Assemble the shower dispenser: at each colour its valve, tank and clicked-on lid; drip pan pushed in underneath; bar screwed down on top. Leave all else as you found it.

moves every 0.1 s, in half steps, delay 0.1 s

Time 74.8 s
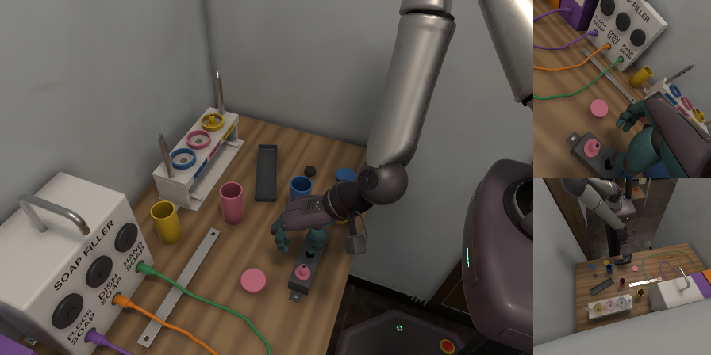C547 R518659348500600501402500522037t515521624i524573625m506573625r490540566l479539560e561538397

hold
hold
hold
hold
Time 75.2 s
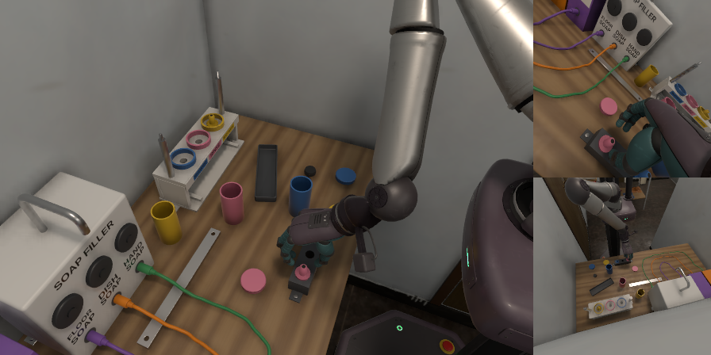C547 R519661346500600501402500522037t515521624i524573625m506573625r490540566l479539560e559541397

hold
hold
hold
R501500502
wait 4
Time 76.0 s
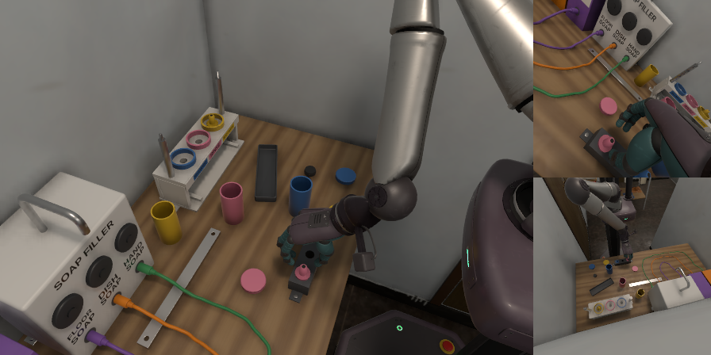C547 R519661346500600501402500522037t515521624i524573625m506573625r490540566l479539560e559541397

R502510499t500504500i500495500m500495500
R503522497498500501500
R503534497t500504500i500495500m500495500
R500538498t500503500i500495500m500495500
R500534500t500503500i500495500m500495500
